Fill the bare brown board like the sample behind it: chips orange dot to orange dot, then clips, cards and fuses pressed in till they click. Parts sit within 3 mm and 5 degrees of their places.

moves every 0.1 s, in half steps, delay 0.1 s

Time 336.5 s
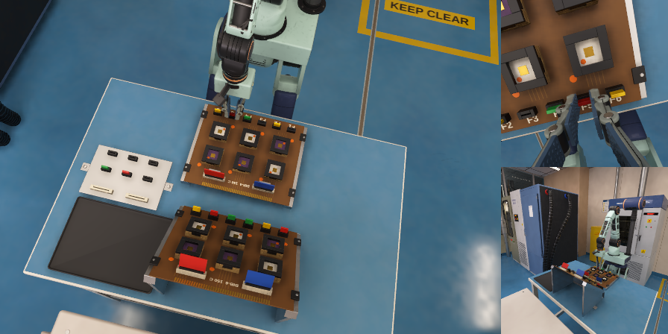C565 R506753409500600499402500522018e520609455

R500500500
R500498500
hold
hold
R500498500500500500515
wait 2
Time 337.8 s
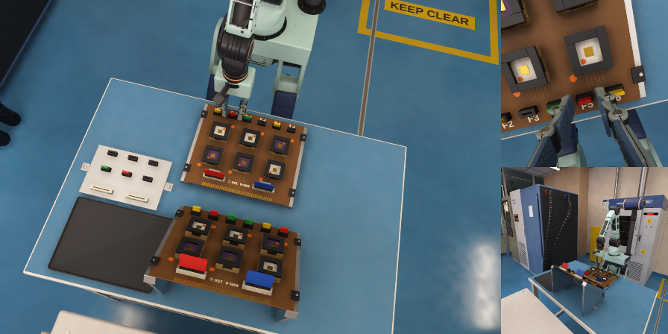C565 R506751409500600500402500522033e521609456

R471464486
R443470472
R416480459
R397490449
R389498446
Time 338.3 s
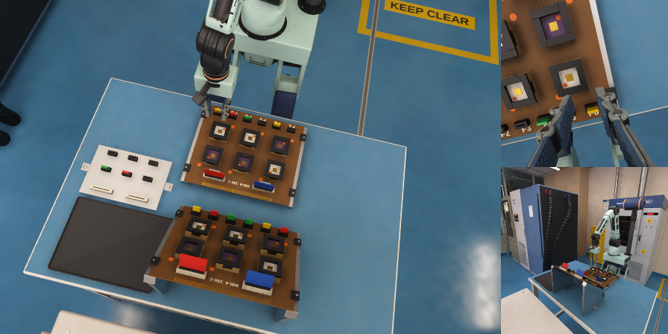C565 R492744401500600500402501522033e519609457

R387502445
R387502445
R388502444
R388502444
R387502445
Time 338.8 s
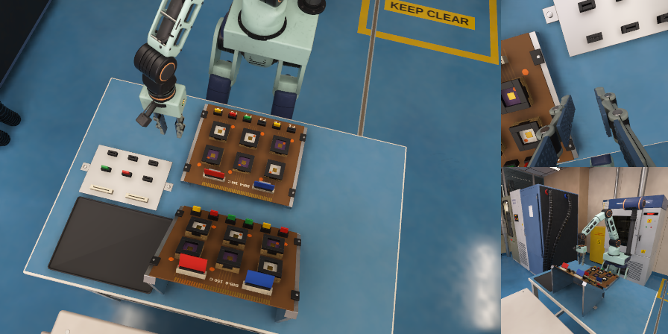C565 R462744386501600500402501522033e505617441

R386502443
R388504444499500503500
R388506444
R394510448
R410520455
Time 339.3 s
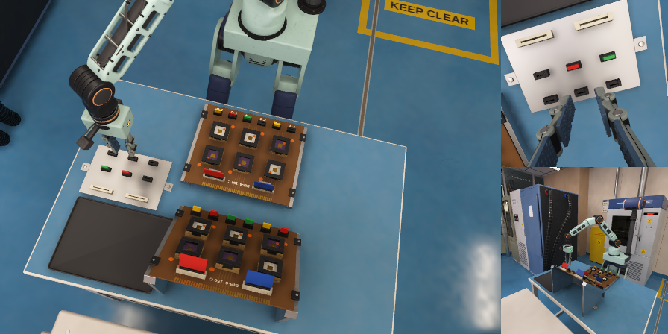C565 R431745371501600501402501522033e487633427

R434526466
R464526480
R487518490
hold
R499502498
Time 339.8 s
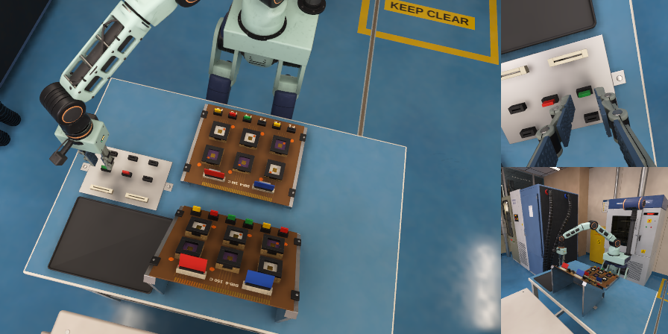C565 R419751365500600500402500522033e477647421

hold
R500500500
R500506500
R502518499
R502528499
R500526500
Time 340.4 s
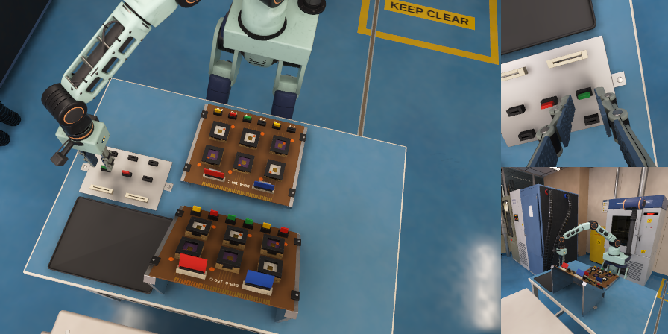C565 R419752365500600500402500522033e477647420

R500518500
R500512500
R500508500
hold
hold
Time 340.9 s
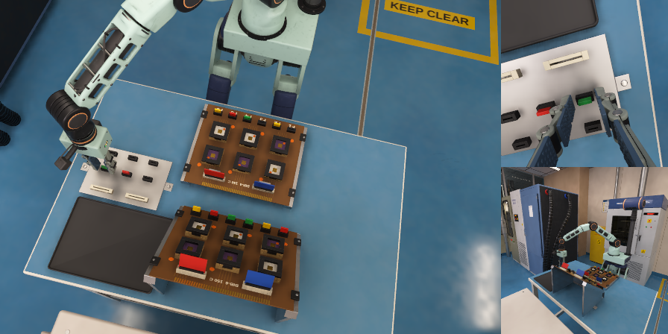C565 R419757365500600500402500522033e476649420

R500500500500500500476
hold
hold
hold
hold
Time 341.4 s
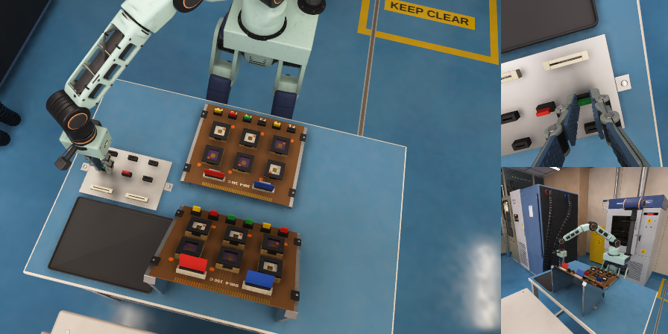C565 R419757365500600500402500522019e476649420

hold
hold
hold
R500486500
R505472502
R526458511
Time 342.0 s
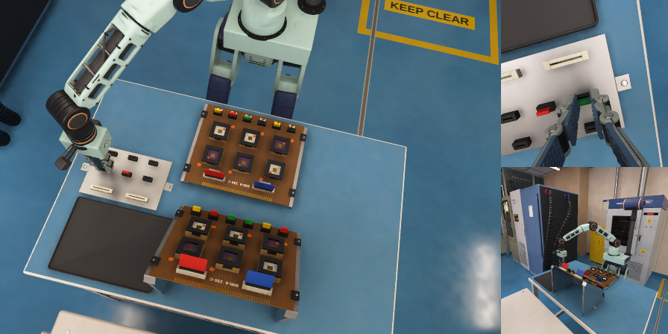C565 R419756365500600500402500522018e476649420

R553452519
R585458528
R608472536
R619484542
R620490544
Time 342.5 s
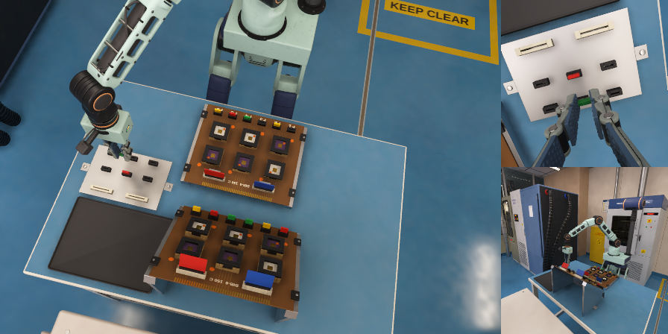C565 R436746371499600499402499522018e489632427

R621494543
R621492541
R623492542
R623492542
R621494541
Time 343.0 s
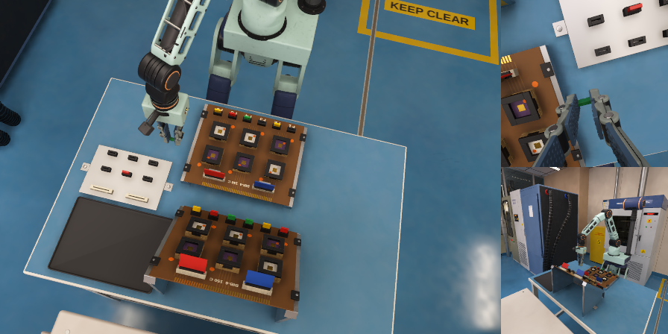C565 R469744383499600499403499522018e507617439

R621494541
R621492541
R623492542
R624496544
R621500541
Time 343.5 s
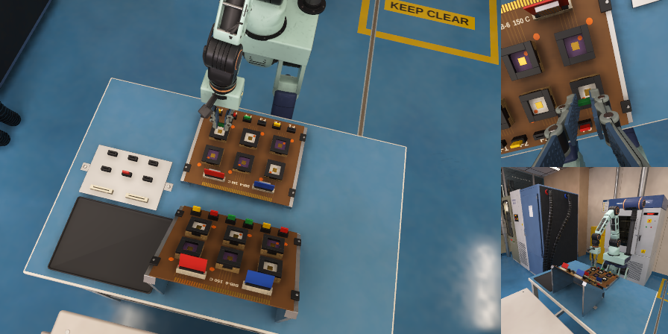C565 R502742394499600499403499522018e521610454

R608512536
R588526529
R554532517
R526528506
R507516501
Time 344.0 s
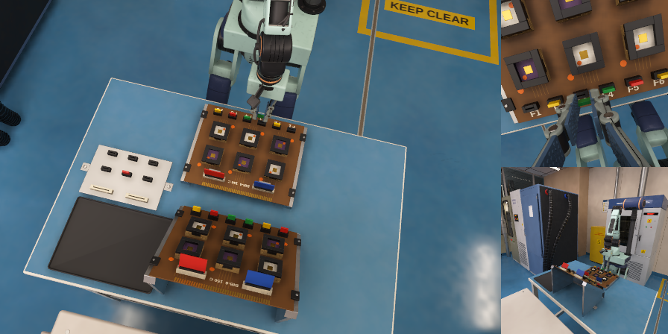C565 R527746404499600500402499522018e526608460

R502506499
hold
hold
R499504498
R499506498
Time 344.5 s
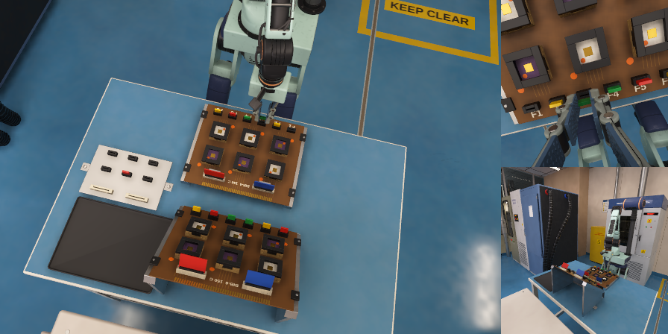C565 R528748404500600500402500522018e526609458

R499510498
R500512500
R500516500
R500518500
R500518500
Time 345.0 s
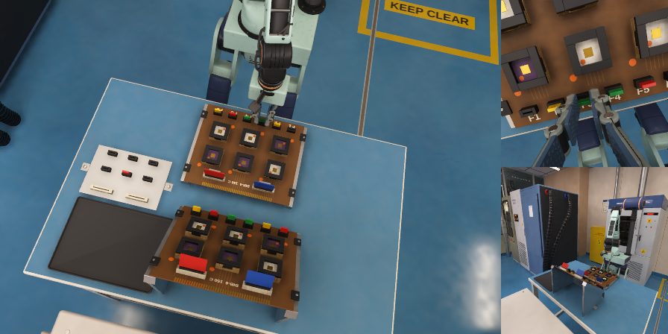C565 R528751404500600500402500522018e526609454

R500520500
hold
hold
R500506500
R500500500
R500498500
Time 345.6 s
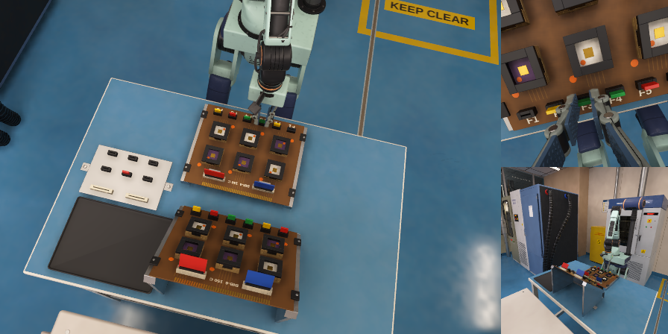C565 R528753404500600500402500522018e526610453

R500496500
hold
hold
R500496500500500500515
hold
hold
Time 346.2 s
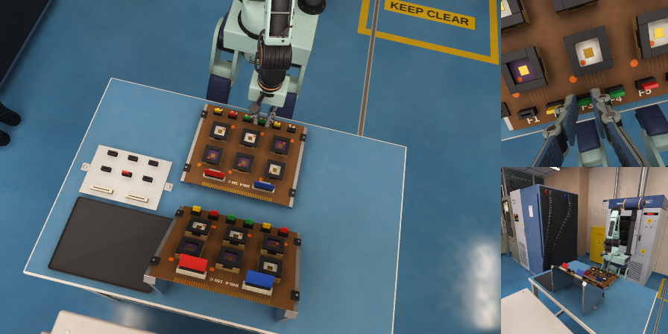C565 R528752404500600500402500522026e526610453

R500502500
hold
hold
R500492500
R500478500
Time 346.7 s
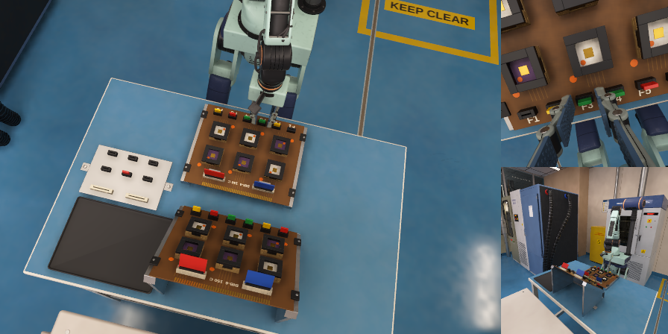C565 R528752404500600500402500522033e526610453

R487468495
R466464486
R437470472
R405478459
R386490449
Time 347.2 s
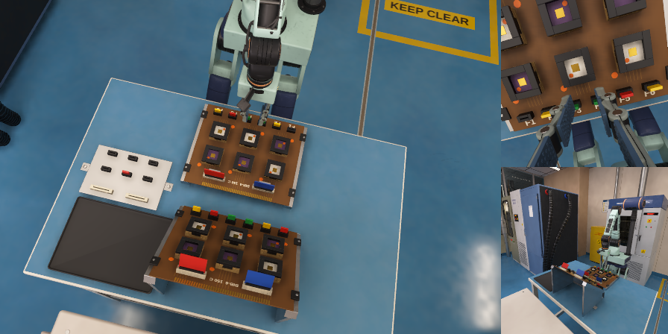C565 R518744399500600500402500522033e525609458

R381500447
R378502446
R377502447
R379502448
R382502449
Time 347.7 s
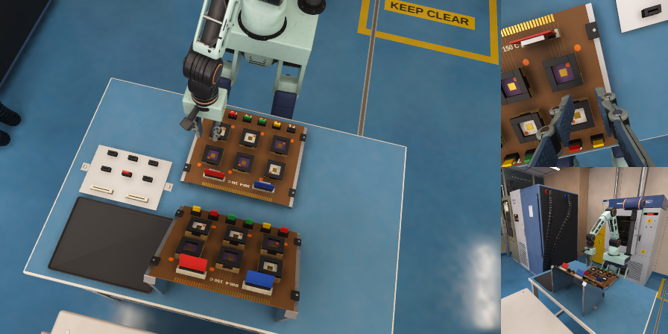C565 R486744385501600500402501522033e515614445

R381502447
R377502447
R378504446
R381504447
R386510449
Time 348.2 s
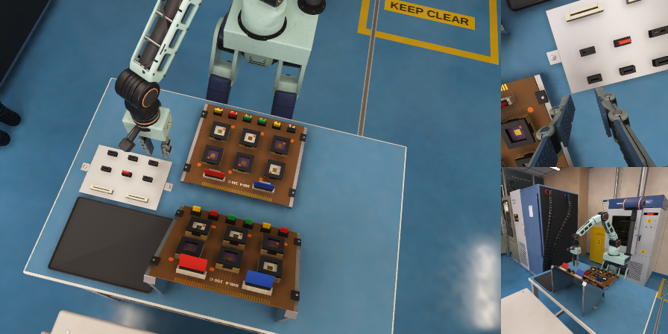C565 R453744370501600501402501522033e499625430

R402520456
R426526468
R460526482
R485520491
hold
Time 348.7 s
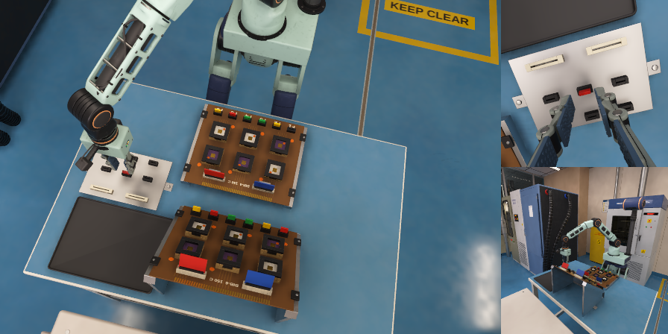C565 R433750362501600500402501522033e485640421

hold
hold
hold
hold
R500514500
R501526502
